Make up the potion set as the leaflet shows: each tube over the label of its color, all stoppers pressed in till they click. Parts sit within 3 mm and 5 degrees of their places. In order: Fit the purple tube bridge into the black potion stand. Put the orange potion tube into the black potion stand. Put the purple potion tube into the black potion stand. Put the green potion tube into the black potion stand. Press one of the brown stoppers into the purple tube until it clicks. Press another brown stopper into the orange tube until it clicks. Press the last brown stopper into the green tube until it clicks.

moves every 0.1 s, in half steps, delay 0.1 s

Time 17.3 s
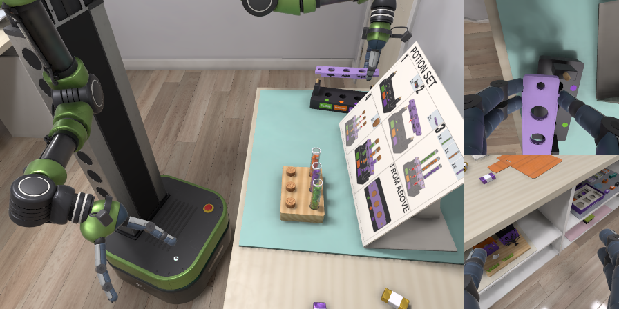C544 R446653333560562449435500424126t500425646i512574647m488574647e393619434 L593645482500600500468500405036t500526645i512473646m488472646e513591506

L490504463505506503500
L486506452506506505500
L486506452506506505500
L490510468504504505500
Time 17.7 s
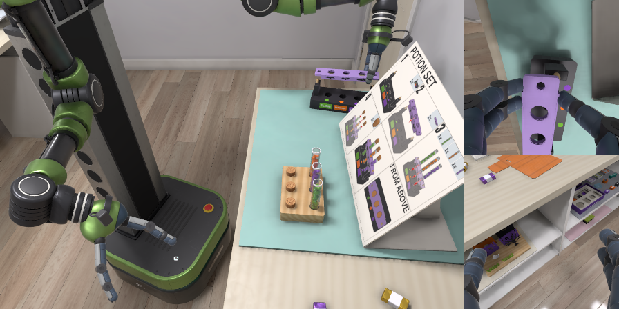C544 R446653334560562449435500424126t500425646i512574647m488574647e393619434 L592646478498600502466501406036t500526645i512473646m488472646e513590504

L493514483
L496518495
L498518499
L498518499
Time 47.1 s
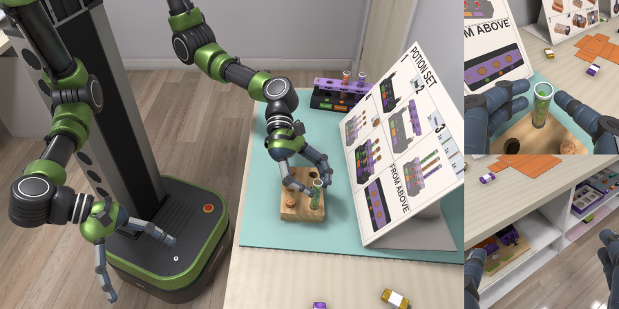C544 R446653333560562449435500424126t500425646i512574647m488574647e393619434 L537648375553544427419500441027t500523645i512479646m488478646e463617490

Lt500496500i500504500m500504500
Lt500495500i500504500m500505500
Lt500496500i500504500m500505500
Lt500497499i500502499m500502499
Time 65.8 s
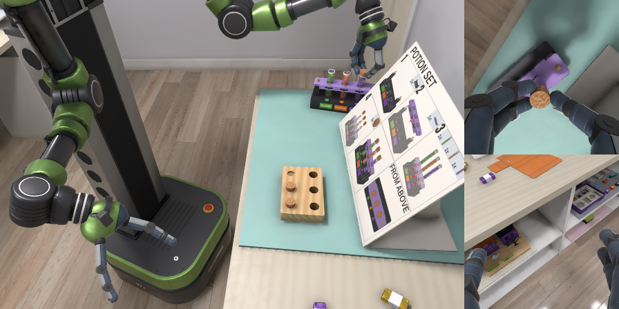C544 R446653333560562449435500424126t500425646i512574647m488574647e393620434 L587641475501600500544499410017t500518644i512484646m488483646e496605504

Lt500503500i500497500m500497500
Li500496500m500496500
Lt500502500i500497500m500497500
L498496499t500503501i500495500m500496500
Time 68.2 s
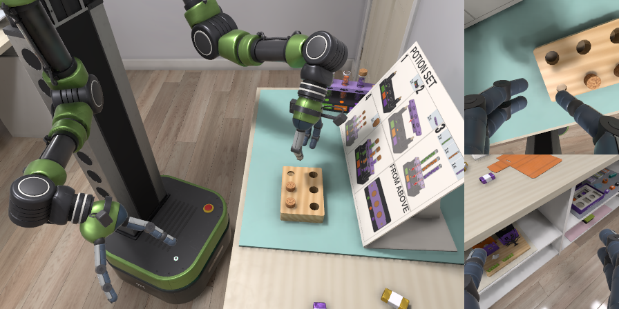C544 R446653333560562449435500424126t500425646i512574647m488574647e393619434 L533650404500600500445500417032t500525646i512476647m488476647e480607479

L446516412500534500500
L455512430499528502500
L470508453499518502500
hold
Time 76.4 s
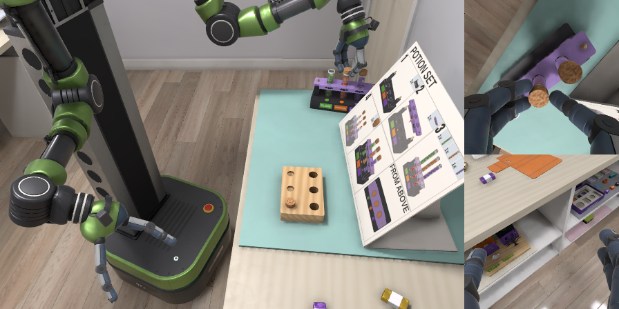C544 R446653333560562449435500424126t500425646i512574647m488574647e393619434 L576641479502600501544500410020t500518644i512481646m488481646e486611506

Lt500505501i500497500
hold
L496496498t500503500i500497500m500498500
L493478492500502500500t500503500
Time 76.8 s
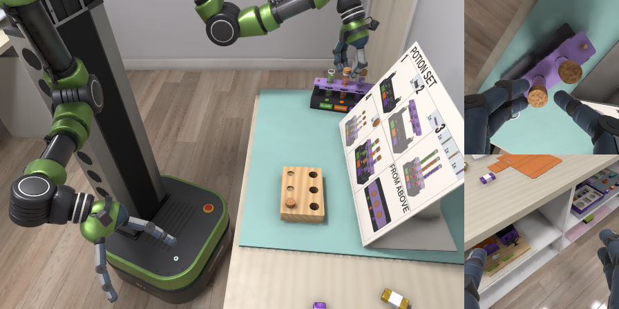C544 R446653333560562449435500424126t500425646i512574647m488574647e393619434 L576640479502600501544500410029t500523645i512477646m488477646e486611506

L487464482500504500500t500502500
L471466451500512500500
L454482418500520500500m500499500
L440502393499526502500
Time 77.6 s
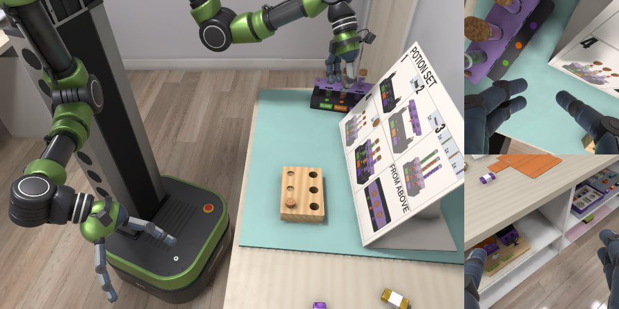C544 R446653333560562449435500424126t500425646i512574647m488574647e393619434 L564638455502600501526500403033t500525645i512475646m488475646e482612499

L432522375499530502500
L432522375499530502500
L432522375497530501500
L431524377497530501500
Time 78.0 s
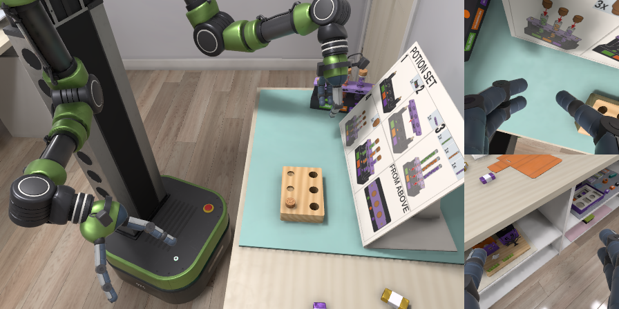C544 R446653333560562449435500424126t500425646i512574647m488574647e393619434 L553642435501600501509501400033t500525645i512475646m488475646e479612493

L432522375497530501500
L432522375499530502500
L432522375499528502500
L431524377499528502500
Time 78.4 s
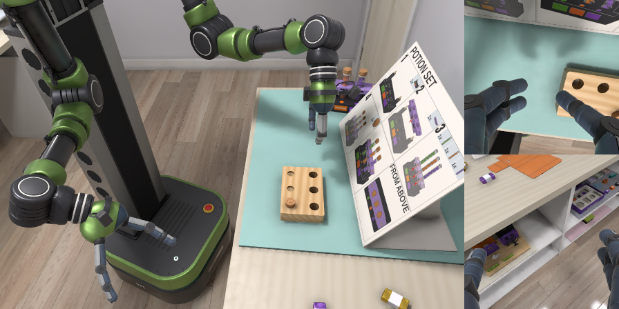C544 R446653333560562449435500424126t500425646i512574647m488574647e393619434 L543646414501600501492501400033t500525645i512475646m488475646e478611485

L432522378498528499500
L434520383498528499500
L439518392497526501500
L447516406497524501500
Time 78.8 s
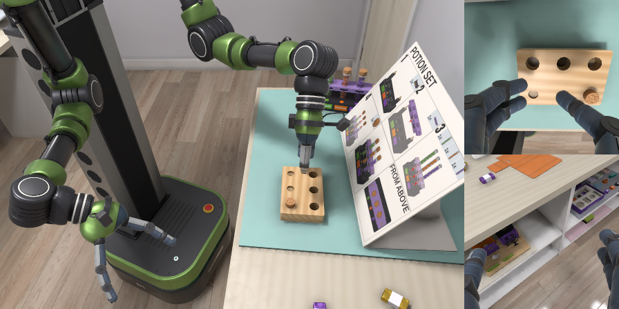C544 R446653333560562449435500424126t500425646i512574647m488574647e393619434 L532650394501600501477501403033t500525645i512475646m488475646e478607475

L454514418497520501500
L459514427500518500500
L462512433500516500500
L472506454
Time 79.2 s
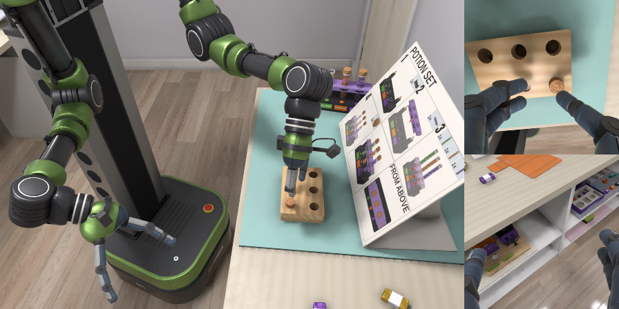C544 R446653333560562449435500424126t500425646i512574647m488574647e393619434 L525653380500600501466501406033t500525645i512475646m488475646e479602466

L485502477
hold
hold
L499498502
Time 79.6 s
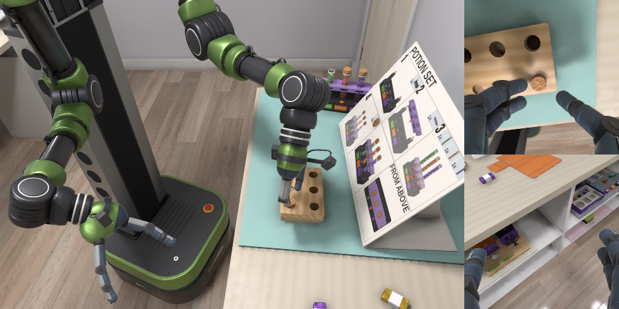C544 R446653333560562449435500424126t500425646i512574647m488574647e393619434 L523654376500600501463501407033t500525645i512475646m488475646e479599462

hold
L499508502
L499526502
L499542502t500499500i500501500m500501500
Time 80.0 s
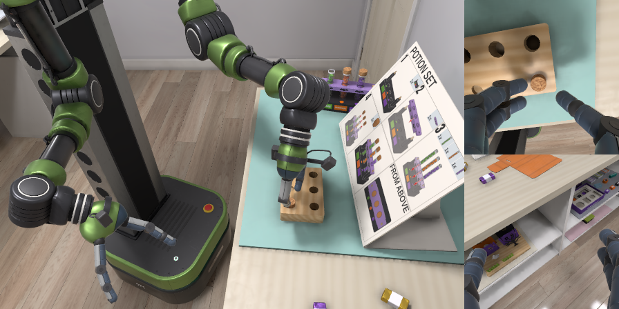C544 R446653333560562449435500424126t500425646i512574647m488574647e393619434 L523654375500600501463501407033t500525645i512475646m488475646e479599462

L499548502t500493498i500506499m500506499
L499540502t500498500i500502500m500502500
Lt500491497i500507498m500507498
L499510502t500499500i500502500m500501500
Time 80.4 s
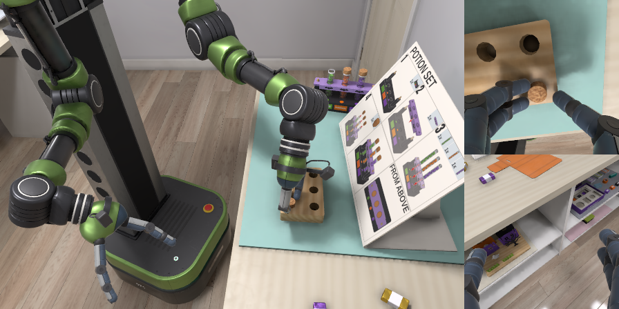C544 R446653333560562449435500424126t500425646i512574647m488574647e393619434 L523661375500600501463501407026t500522644i512479646m488479646e479598462

Lt500502501i500499501m500499501
Lt500500502i500502501m500502501
Li500503501m500503501
Lt500497500i500504500m500504500
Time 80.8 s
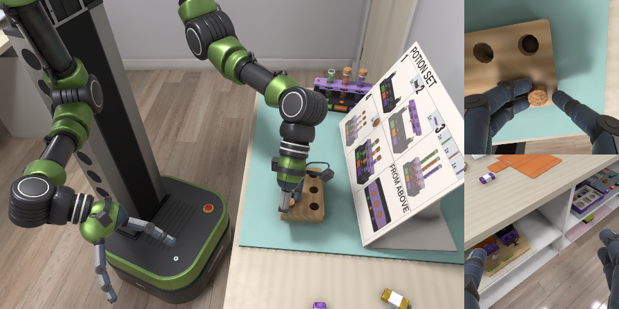C544 R446653333560562449435500424126t500425646i512574647m488574647e393619434 L523662375500600500463500407023t500521645i512481646m488481646e479598462

L500500504t500502500i500505500m500505500
Lt500497499i500503499m500502499
Lt500494498i500504498m500503498
hold
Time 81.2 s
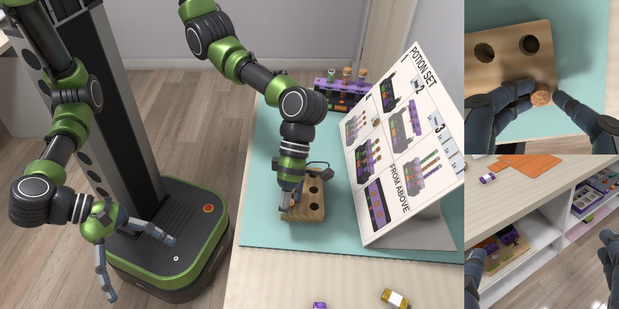C544 R446653333560562449435500424126t500425646i512574647m488574647e393619434 L523662375500600500463500407019t500520645i512484646m488484646e479598462

Lt500495499i500503499m500503499
Lt500495499i500504499m500504499
Lt500494499i500505499m500505499
Lt500494498i500506498m500506499
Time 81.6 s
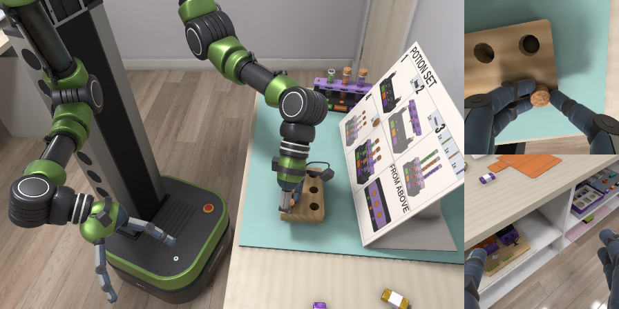C544 R446653333560562449435500424126t500425646i512574647m488574647e393619434 L523662375500600500463500407016t500517645i512484646m488484646e479599462

Lt500493497i500507497m500507498
Lt500492497i500508498m500508498
Lt500491497i500509497m500508497
Lm500509497
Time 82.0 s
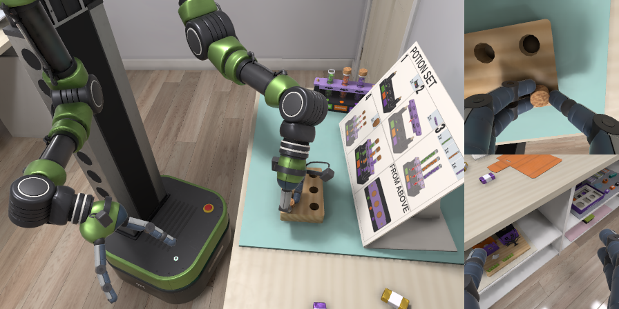C544 R446653333560562449435500424126t500425646i512574647m488574647e393619434 L523662376500600501463501407014t500516644i512485646m488485646e479599462

Lt500490497i500510497
Lt500489496i500510496m500510496
hold
Lt500487495i500512496m500512496
hold
Lt500486494i500513495m500513495
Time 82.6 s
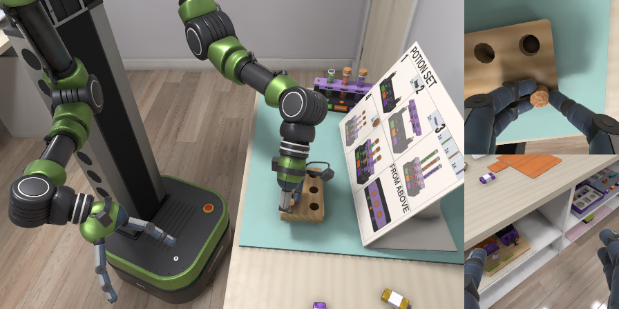C544 R446653333560562449435500424126t500425646i512574647m488574647e393619434 L523662376500600501463501407013t500516644i512485646m488485646e479599462

L500494504
L500474504t500485493i500514494m500514494
L503452513
L516440540498492499500
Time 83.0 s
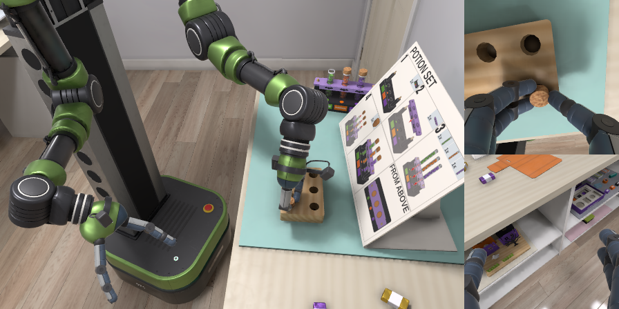C544 R446653333560562449435500424126t500425646i512574647m488574647e393619434 L523660376500600501463501407013t500515644i512485646m488485646e479599462

L529440575500484500500
L542452607500476500500
L550460627500472500500
L552468635500470500500
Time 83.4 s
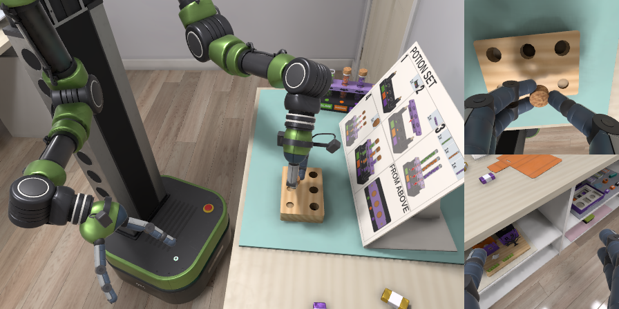C544 R446653333560562449435500424126t500425646i512574647m488574647e393619434 L527652387500600500471500404013t500515644i512486646m488485646e478604469

L551472637500470500500
L552474635502470501500
L554474636502470501500
L553472637502470501500
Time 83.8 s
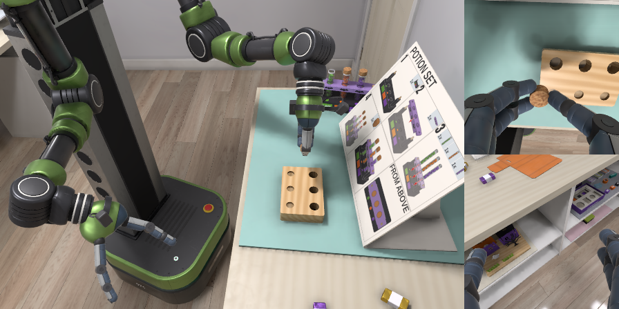C544 R446653333560562449435500424126t500425646i512574647m488574647e393619434 L536647409500600499487500401013t500515644i512486646m488485646e476611482

L553472637502470501500
L553472637502470501500
L553474637502470501500
L554474636500470500500
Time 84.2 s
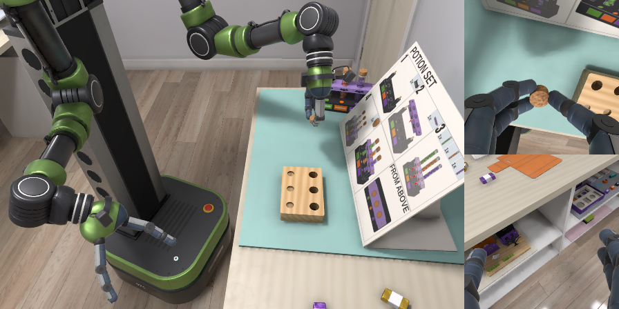C544 R446653333560562449435500424126t500425646i512574647m488574647e393619434 L545643431500600500504500400013t500515644i512486646m488485646e475614491

L554474636501470498500
L552472635501470498500
L550472634503470499500
L549474628502470501500
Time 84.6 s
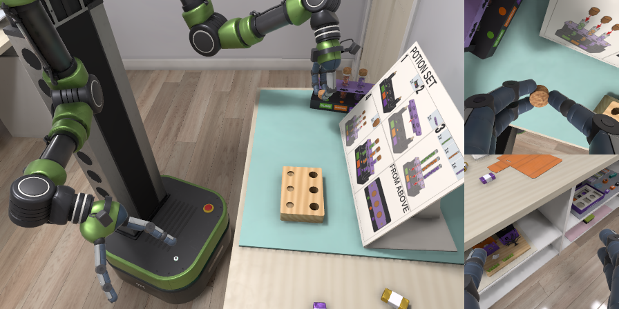C544 R446653333560562449435500424126t500425646i512574647m488574647e393619434 L553639452500600499521499402013t500515644i512486646m488485646e475615499

L546476620502472501500
L541478604502476501500t500486495i500515494m500515494
L536482593501480498500
L532482582501482498500
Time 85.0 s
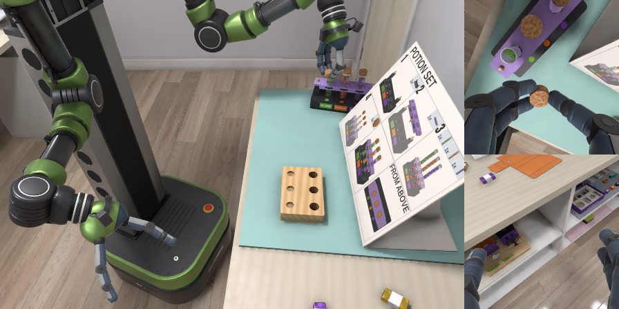C544 R446653333560562449435500424126t500425646i512574647m488574647e393619434 L561635471499600500535500406013t500515644i512486646m488485646e477615504

L527484575501484498500
L520488553
L510492530502494501500
hold
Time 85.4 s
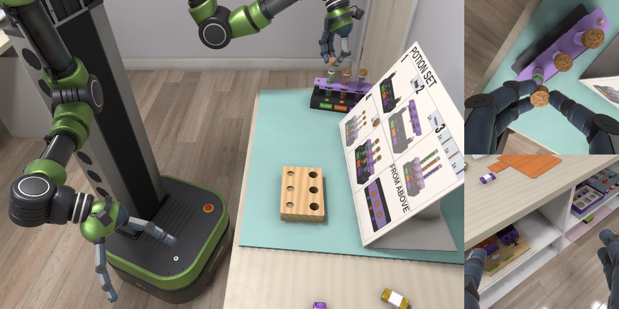C544 R446653333560562449435500424126t500425646i512574647m488574647e393619434 L565633482500600500543499410013t500516644i512486646m488486646e480614508

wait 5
L498500499
hold
hold
L497512501494500499500
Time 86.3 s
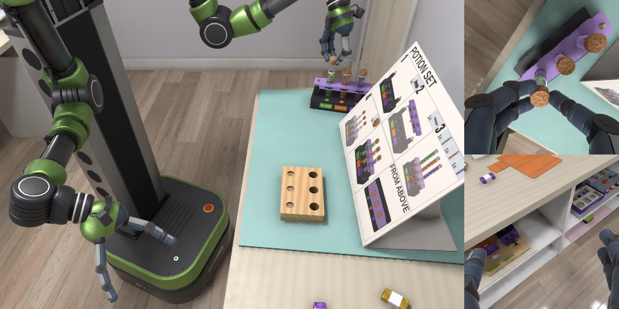C544 R446653333560562449435500424126t500425646i512574647m488574647e393619434 L565633483500600500543500410013t500516644i512486646m488486646e480614508

L497524501489500499500
L496530503
L497528501492500498500
L497522501
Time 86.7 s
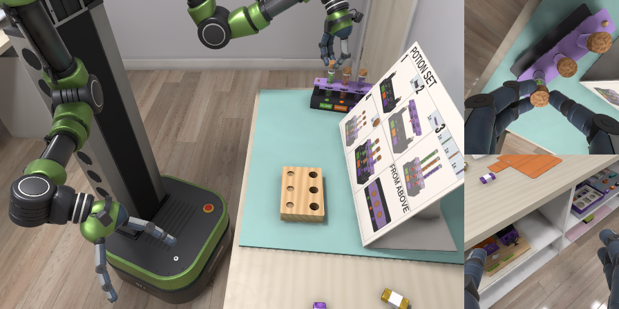C544 R446653333560562449435500424126t500425646i512574647m488574647e393619434 L565636483500600496543496410013t500516644i512486646m488486646e479615509

L498520499
L498520499
L497522501
L497524501
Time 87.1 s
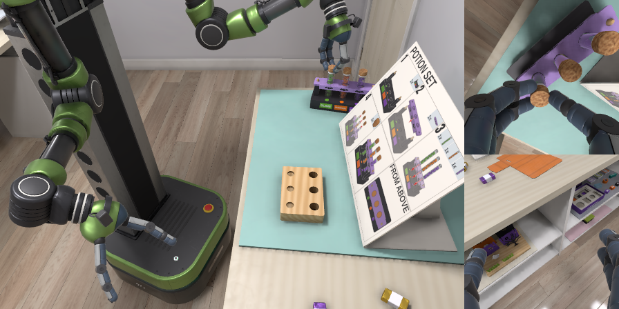C544 R446653333560562449435500424126t500425646i512574647m488574647e393619434 L565640483500600495543495410013t500516644i512486646m488486646e477615509

L497526501
hold
hold
L497522501501500503500t500484493i500512495m500512495
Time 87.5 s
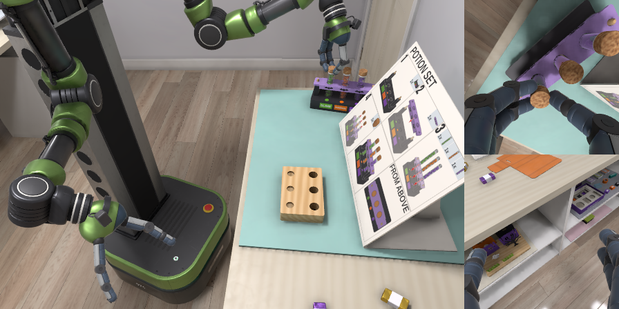C544 R446653333560562449435500424126t500425646i512574647m488574647e393619434 L565641483501600494543494410012t500516644i512487645m488486645e476616509

hold
hold
hold
L497508501t500492497i500507498m500507498
L497500501t500501500i500500501m500500501
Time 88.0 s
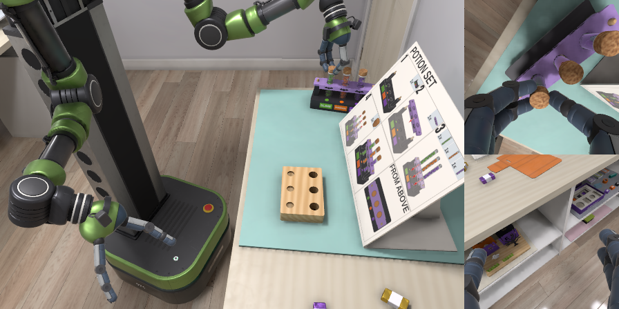C544 R446653333560562449435500424126t500425646i512574647m488574647e393619434 L565641483501600494543494410012t500515643i512486645m488485645e477616509

L497498501t500502500i500499500m500499500
Lt500501500
L498498499t500501500i500498500m500498500
Lt500502500i500497500m500497500
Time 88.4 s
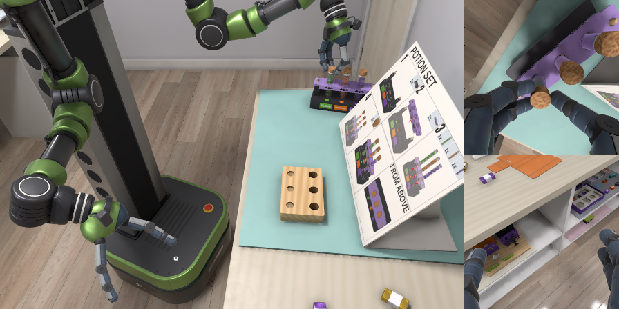C544 R446653333560562449435500424126t500425646i512574647m488574647e393620434 L565641483500600495543495410017t500518644i512485645m488484645e477616509

Lt500503500i500497500m500496500
Lt500501500i500497500
Li500497500m500499500
L497496501t500503501i500495501m500497501
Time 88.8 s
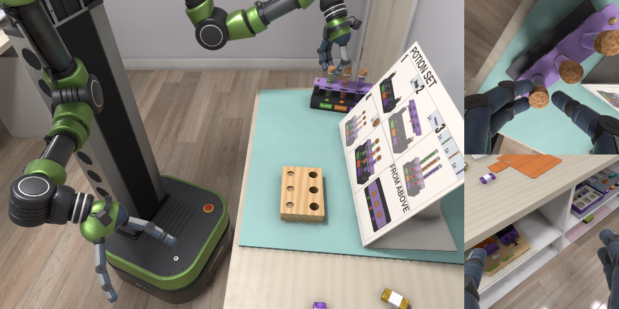C544 R446653333560562449435500424126t500425646i512574647m488574647e393619434 L565641482500600495543495410022t500520644i512481646m488480645e477616509

L494478504501502498500t500505501m500496501
L486456506501504494500t500507501i500494500m500494501
L468442510502510483500t500514501i500487500m500487501
L449440512503516472500t500515501i500486501m500485501
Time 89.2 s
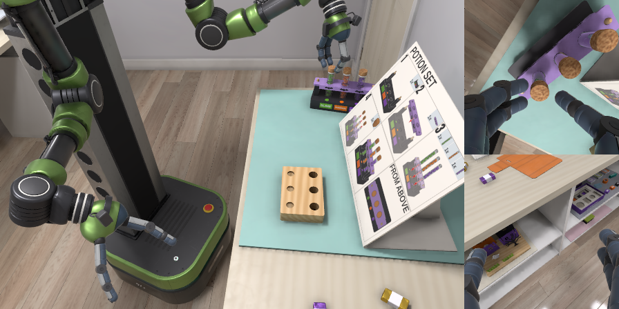C544 R446653333560562449435500424126t500425646i512574647m488574647e393619434 L564637483502600495542495409033t500526645i512475646m488476646e477616509

L435446514504520466500i500489500
L428454517506522462500i500494500
L427460519507524461500
L427464519507524461500
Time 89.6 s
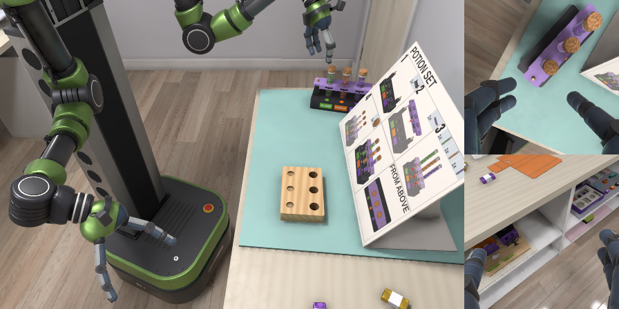C544 R446653333560562449435500424126t500425646i512574647m488574647e393619434 L555628485520598496531490405059t500539646i512463646m488463647e466619510

L431466516506524462500
L435468516506522467500
L446474513505518473500
L459478510504514479500
